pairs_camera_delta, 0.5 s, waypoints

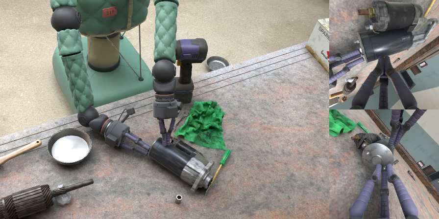R -64 139 1426, 87 46 -17, 6 -45 -89, 15. L 4 112 1385, 2 98 21, 100 -1 -7, 2. Camera 1648, 11 -66 -74

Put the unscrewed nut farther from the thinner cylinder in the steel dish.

R: position x=+1 y=+1 z=-1 rotation rx=+37.7 ry=+20.0 rz=-7.4 grip=-15 | L: position x=-2 y=+4 z=+7 rotation rx=+0.3 ry=+0.1 rz=+0.0 grip=-2
